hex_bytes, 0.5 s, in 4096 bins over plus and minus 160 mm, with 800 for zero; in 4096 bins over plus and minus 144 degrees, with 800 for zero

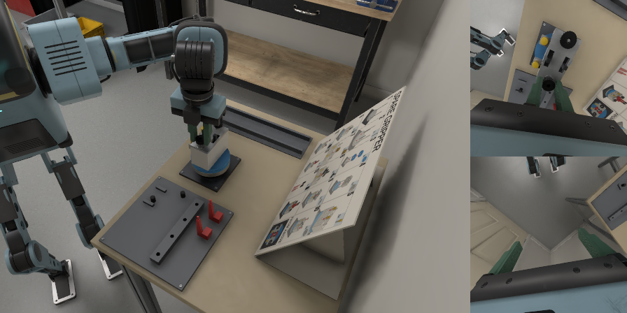R -496 368 273, 0 100 0, 88 0 47, 110. L -66 556 569, 0 100 0, 94 0 -34, 24. Base. Camera 1554, 2 74 68, 100 -3 0

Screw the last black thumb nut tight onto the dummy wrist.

8008008008008008000008027F885C800800800E08800800800
